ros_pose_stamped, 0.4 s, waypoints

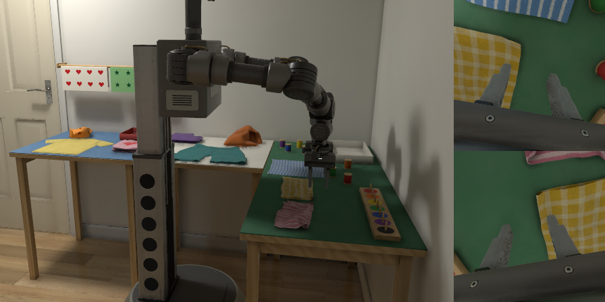R 540 -89 815, 0 0 -100, -100 5 0, 47. L 550 95 815, -1 0 -100, 100 -6 -1, 49. Base. Camera 398 -1638 1332, -13 96 -25, 99 13 1
right_pose: {position: {x: 0.5399, y: -0.0889, z: 0.8150}, orientation: {x: -0.688, y: 0.725, z: 0.001, w: 0.000}}
right_gripper: {position: 0.0475}
left_pose: {position: {x: 0.5503, y: 0.0954, z: 0.8149}, orientation: {x: -0.727, y: -0.687, z: 0.003, w: 0.001}}
left_gripper: {position: 0.0495}
base: {forward: 0.0000, left: 0.0000, turn_left: 0.000}

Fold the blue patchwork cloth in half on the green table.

right_pose: {position: {x: 0.5350, y: -0.0765, z: 0.8378}, orientation: {x: -0.666, y: 0.746, z: 0.001, w: 0.000}}
right_gripper: {position: 0.0505}
left_pose: {position: {x: 0.5581, y: 0.1077, z: 0.8386}, orientation: {x: -0.750, y: -0.661, z: 0.003, w: 0.000}}
base: {forward: -0.0001, left: 0.0000, turn_left: 0.000}
